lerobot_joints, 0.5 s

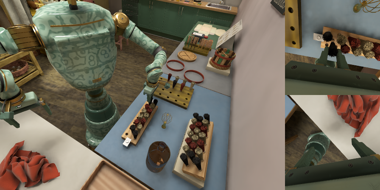R joints 118 83 -120 135 -123 100 -159, 312 -341 207, 1 0 -100, 0 -100 0, 110. L joints 53 42 -56 107 108 -128 125, 435 221 123, 0 1 -100, 44 -90 -1, 24. Torso joints 414. Base. Camera 827 -158 710, -54 44 -72, 57 82 6
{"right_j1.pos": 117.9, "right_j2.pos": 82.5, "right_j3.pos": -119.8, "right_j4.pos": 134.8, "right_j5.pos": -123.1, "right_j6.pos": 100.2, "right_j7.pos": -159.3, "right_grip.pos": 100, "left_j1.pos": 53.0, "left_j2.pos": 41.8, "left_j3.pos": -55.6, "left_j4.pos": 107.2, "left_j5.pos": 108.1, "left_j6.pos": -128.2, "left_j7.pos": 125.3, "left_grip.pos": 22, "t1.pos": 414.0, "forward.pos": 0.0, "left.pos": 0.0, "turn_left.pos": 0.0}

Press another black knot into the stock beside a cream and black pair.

{"right_j1.pos": 117.9, "right_j2.pos": 82.5, "right_j3.pos": -119.8, "right_j4.pos": 134.8, "right_j5.pos": -123.1, "right_j6.pos": 100.2, "right_j7.pos": -159.3, "right_grip.pos": 100, "left_j1.pos": 51.4, "left_j2.pos": 41.3, "left_j3.pos": -55.2, "left_j4.pos": 106.4, "left_j5.pos": 105.7, "left_j6.pos": -126.8, "left_j7.pos": 123.6, "left_grip.pos": 0, "t1.pos": 414.1, "forward.pos": 0.0, "left.pos": 0.0, "turn_left.pos": 0.0}
